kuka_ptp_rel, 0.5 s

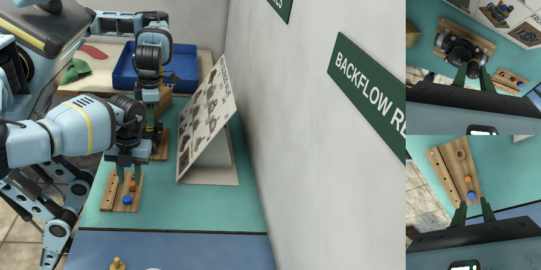R joints 125 71 -100 125 88 -84 -35, 414 -329 81, 0 0 -100, 100 -2 0, 32. L joints 123 1 -90 93 -87 90 -73, 428 -77 122, 0 0 -100, 27 -96 0, 28. Torso joints 363. Base. Camera 580 -1047 703, 2 84 -54, 100 3 8

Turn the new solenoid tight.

L: PTP_REL {A1 -0.01, A2 -0.01, A3 0.01, A4 -0.03, A5 -0.02, A6 -0.04, A7 -0.18}
L: GRIP(40.3)
